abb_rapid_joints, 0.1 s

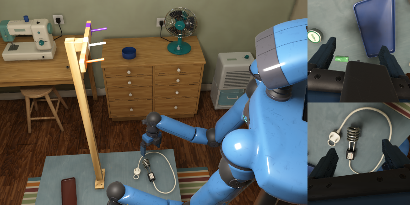R joints -17 17 95 5 -109 -136, 506 -67 129, 4 9 -100, -43 -90 -10, 94. L joints 16 12 102 0 -114 -16, 470 334 128, 1 0 -100, 0 -100 0, 94. Torso joints 650. Base. Camera 83 822 1402, 30 -66 -68, -91 -42 0
T_ROB_R: MoveAbsJ [-16.6,16.7,95.4,4.7,-108.8,-136.4], vmax, fine, tool0;
T_ROB_R: g_MoveTo 94.0;
T_ROB_L: MoveAbsJ [16.4,12.2,101.8,-0.2,-114.2,-16.5], vmax, fine, tool0;
T_ROB_L: g_MoveTo 94.0;
Set_torso [650.3];
Set_base [0.0,0.0,0.0];

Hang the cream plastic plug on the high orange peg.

T_ROB_R: MoveAbsJ [-15.5,17.9,93.2,7.5,-107.9,-118.7], vmax, fine, tool0;
T_ROB_R: g_MoveTo 89.0;
Set_base [0.0,0.1,0.0];
